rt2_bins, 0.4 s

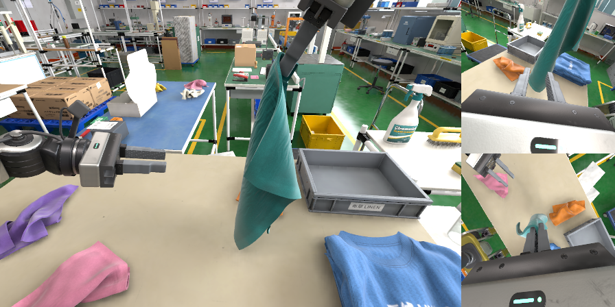R 470 -42 473, 19 39 -90, 96 -28 8, 3. L 452 183 294, 36 -90 -26, -93 -37 0, 32. Base. Head 6 34. Camera 128 9 544, 82 8 -57, 10 -100 0

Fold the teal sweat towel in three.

0 128 128 128 128 128 128 255 128 128 128 128 128 128 180 128 128 128 128 128
